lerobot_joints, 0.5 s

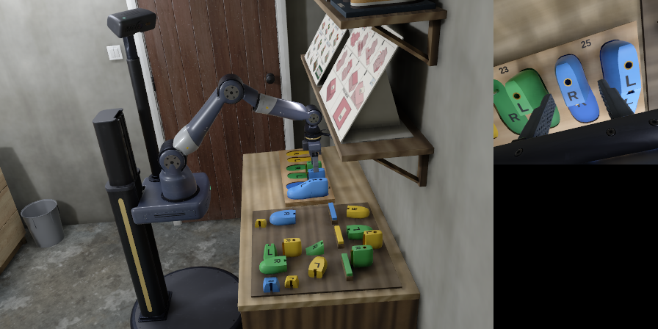R joints -3 51 59 -1 69 4, 633 31 115, 1 -1 -100, -1 -100 1, 62. Torso joints 498. Base. Camera 440 -1648 1005, -5 89 -45, 99 0 -10
{"j1.pos": -3.3, "j2.pos": 51.3, "j3.pos": 59.1, "j4.pos": -0.7, "j5.pos": 68.8, "j6.pos": 4.2, "grip.pos": 56, "t1.pos": 497.8, "forward.pos": 0.0, "left.pos": 0.0, "turn_left.pos": 0.0}

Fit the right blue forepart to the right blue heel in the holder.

{"j1.pos": 6.1, "j2.pos": 42.3, "j3.pos": 70.9, "j4.pos": -0.4, "j5.pos": 66.2, "j6.pos": -2.6, "grip.pos": 72, "t1.pos": 497.7, "forward.pos": 0.0, "left.pos": -0.1, "turn_left.pos": 0.0}
